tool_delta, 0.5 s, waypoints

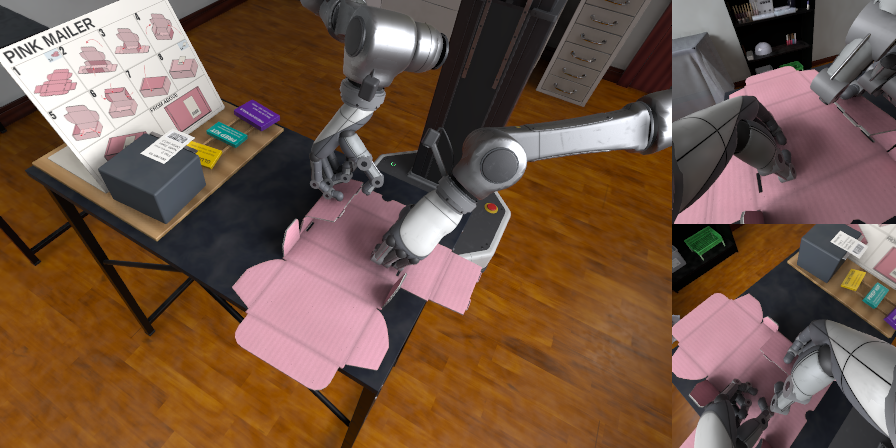R 61 483 452, 41 81 -42, -85 51 15, 20, tips 15 25 122, 17 74 123, 6 47 80, -11 44 71. L 116 566 414, -33 90 28, 52 -7 85, 2, tips 17 -35 118, 20 -60 119, 7 -47 79, -11 -44 70. Base. Camera 1308, 5 78 63, 100 -7 0

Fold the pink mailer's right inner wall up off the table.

R494513517500500501502t500500500i499505501m501500500r500500500 L491500516499501500507t499504504i498491505m500500500r500500499 B500500500
